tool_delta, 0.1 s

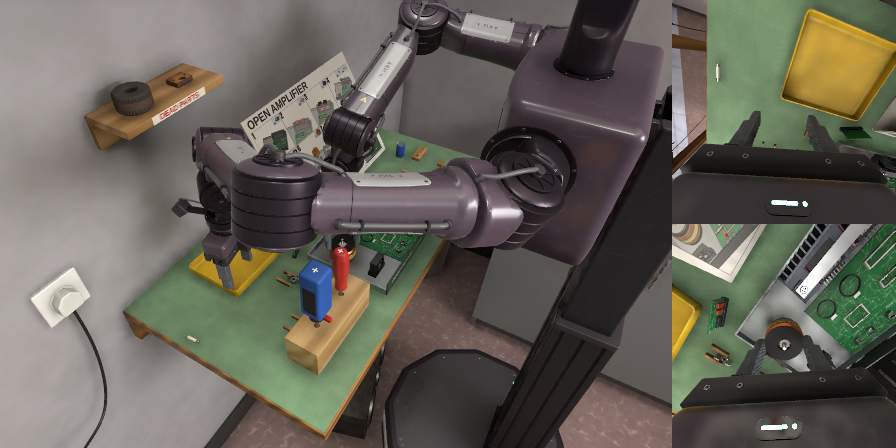R 9 750 734, 0 100 0, 97 0 24, 54. L -201 713 621, 0 100 0, 34 0 94, 66. Base. Camera 804, 0 69 72, 100 1 0

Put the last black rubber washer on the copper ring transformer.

R500501504500500500494 L500500500 B500500500
